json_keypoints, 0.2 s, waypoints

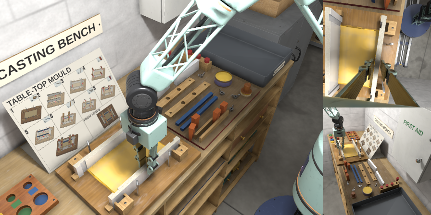R 545 524 94, -1 0 -100, -100 2 1, 28. Camera 85 977 996, 47 -54 -70, -76 -65 0
{"arm": {"points": [545.9, 524.0, 213.6, 569.1, 523.2, 93.5, 521.1, 524.4, 93.8]}}

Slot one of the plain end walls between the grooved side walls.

{"arm": {"points": [549.1, 520.2, 235.9, 572.1, 519.6, 115.7, 524.1, 520.8, 116.1]}}
